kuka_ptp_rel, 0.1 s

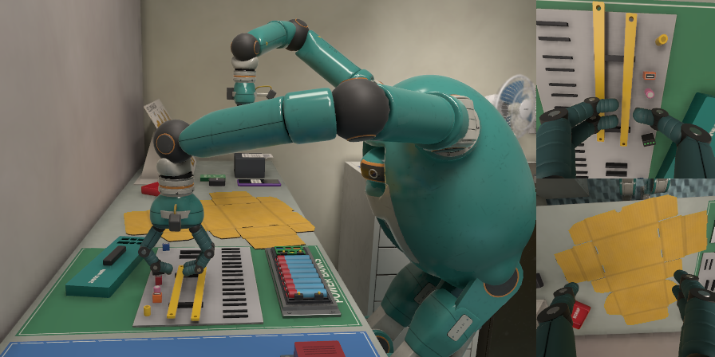R joints 154 64 -112 106 -55 77 151, 465 -130 211, 0 0 -100, 0 100 0, 126, tips 0 -75 146, 12 74 147, -12 74 147. L joints 110 71 -93 73 -77 76 24, 604 350 35, 0 0 -100, 100 -2 0, 17, tips 0 18 129, 12 -16 130, -12 -16 130. Torso joints 392. Base. Camera 538 1155 386, -11 -97 -22, -99 10 3

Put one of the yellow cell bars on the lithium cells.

L: PTP_REL {A1 -0.43, A2 -0.20, A3 -0.02, A4 -0.14, A5 -0.12, A6 -0.42, A7 -0.03}
L: GRIP(16.9)
